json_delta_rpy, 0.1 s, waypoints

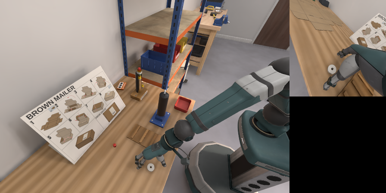R 558 391 819, -7 16 -98, 92 39 0, 96, tips 16 -12 123, 24 104 125, 6 106 125. Base. Camera 526 598 1440, 24 -68 -70, -93 -36 3

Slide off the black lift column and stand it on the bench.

{"arm": {"position": {"x": 7.3, "y": -18.6, "z": 30.0}, "rotation": {"roll": 0.2, "pitch": 0.1, "yaw": 0.1}, "grip": 0.83, "thumb": {"thumb_x": -0.1, "thumb_y": 11.9, "thumb_z": 1.6}, "index": {"index_x": 0.0, "index_y": -12.0, "index_z": 1.0}, "middle": {"middle_x": 0.0, "middle_y": -12.7, "middle_z": 0.0}}, "base": {"forward": -0.1, "left": 0.0, "turn_left": 0.0}}
